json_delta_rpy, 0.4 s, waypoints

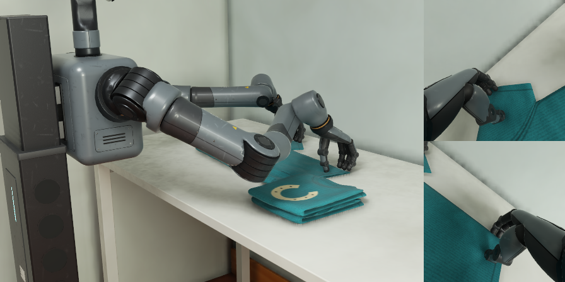R 690 -207 17, 0 0 -100, 100 -8 0, 40, tips 16 19 123, 26 75 124, 6 75 124, -15 75 121. L 789 109 17, 0 -1 -100, -100 7 0, 48, tips 17 -15 124, 26 -79 125, 6 -79 124, -15 -79 121. Base. Camera -431 -1353 507, 51 82 -25, 85 -53 -3

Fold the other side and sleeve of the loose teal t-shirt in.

{"right": {"position": {"x": -1.6, "y": 0.1, "z": -5.3}, "rotation": {"roll": 0.0, "pitch": 0.2, "yaw": -0.1}, "grip": 0.31, "thumb": {"thumb_x": 1.0, "thumb_y": 10.2, "thumb_z": -1.6}, "index": {"index_x": -0.5, "index_y": -5.2, "index_z": -0.5}, "middle": {"middle_x": 0.0, "middle_y": -2.7, "middle_z": -0.5}, "ring": {"ring_x": 0.0, "ring_y": -5.0, "ring_z": 0.0}}, "left": {"position": {"x": -1.9, "y": 0.2, "z": -4.8}, "rotation": {"roll": 0.1, "pitch": 0.4, "yaw": 0.0}, "grip": 0.36, "thumb": {"thumb_x": 0.9, "thumb_y": -12.8, "thumb_z": -1.5}, "index": {"index_x": -0.5, "index_y": 7.2, "index_z": -0.5}, "middle": {"middle_x": 0.0, "middle_y": 3.7, "middle_z": -0.5}, "ring": {"ring_x": 1.0, "ring_y": 6.0, "ring_z": 0.0}}}
